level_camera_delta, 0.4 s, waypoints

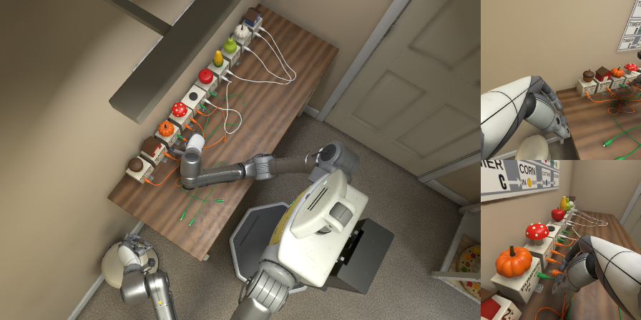R -155 1420 511, -42 86 27, 55 0 84, 0, tips 18 40 122, 19 61 123, 7 49 67, -12 47 60. L -286 1311 81, 29 84 46, 84 0 -54, 5, tips 17 -36 122, 18 -66 124, 7 -47 80, -11 -44 72. Base. Camera 1513, 5 96 29, 100 -6 0

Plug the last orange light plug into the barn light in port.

R500500500t502509496i501492496m500500500r500500499 L501500501500500500499t500500500i500501500m500500500r500500500 B493589499
